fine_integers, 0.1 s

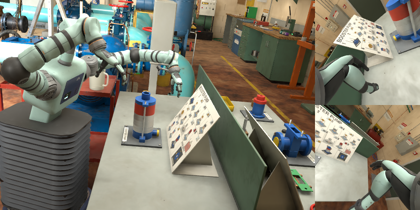R 469 -330 356, 0 0 -100, 97 -26 0, 81, tips 13 -23 96, 18 100 97, 3 101 98. L 642 227 159, 0 0 -100, -70 71 0, 27, tips 12 -12 105, 12 -67 105, 6 -36 62. Base. Camera 850 -1354 690, -17 92 -36, 97 22 10
46900,-33030,35610,-24900,-19121,7,8060,1270,-2269,9638,1802,10029,9695,339,10132,9837,64176,22743,15911,11916,-29025,58,2721,1242,-1186,10454,1238,-6690,10525,553,-3643,6237,0,0,0

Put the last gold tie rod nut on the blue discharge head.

46886,-33040,35610,-24901,-19118,13,8060,1277,-2253,9649,1806,10013,9703,344,10135,9831,66421,26944,13648,11967,-29057,7,2713,1258,-1238,10455,1242,-6658,10526,552,-3609,6194,-16,-3,2
